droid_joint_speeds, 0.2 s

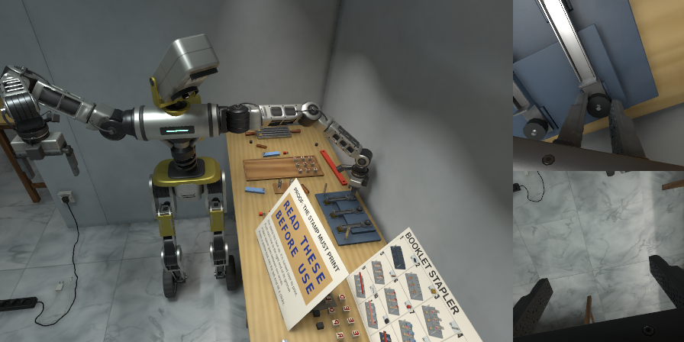R joints 3 124 20 112 130 -96 29, 317 -341 421, 0 0 -100, 0 100 0, 110. L joints 96 102 -133 54 113 -60 0, 139 733 53, 0 1 -100, -81 59 0, 25. Torso joints 464. Base. Camera 1096 109 1009, -77 14 -63, 15 99 4

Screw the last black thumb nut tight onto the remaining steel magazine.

[0.00, 0.00, 0.00, 0.00, 0.00, 0.00, 0.00, 0.00, 0.00, -0.02, -0.02, -0.02, 0.02, -0.01, -0.01, 0.83, 0.000, 0.000, 0.000, 0.00]
